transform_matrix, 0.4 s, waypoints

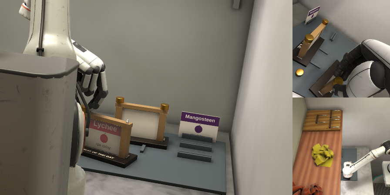R 603 73 150, 1 -4 -100, -3 -100 4, 16, tips 19 47 176, 34 83 177, 9 85 178, -14 60 80, -31 59 72. Base. Camera -702 -246 563, 96 11 -27, 14 -98 12
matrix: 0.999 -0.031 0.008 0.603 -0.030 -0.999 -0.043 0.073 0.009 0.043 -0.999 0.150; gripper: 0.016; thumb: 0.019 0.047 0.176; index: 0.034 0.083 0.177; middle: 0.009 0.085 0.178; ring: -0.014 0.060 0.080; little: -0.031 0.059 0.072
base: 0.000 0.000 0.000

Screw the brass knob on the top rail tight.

matrix: 0.631 -0.775 -0.034 0.603 -0.775 -0.631 -0.033 0.072 0.004 0.047 -0.999 0.150; gripper: 0.001; thumb: 0.022 0.062 0.171; index: 0.032 0.077 0.175; middle: 0.008 0.075 0.174; ring: -0.015 0.060 0.080; little: -0.030 0.059 0.072
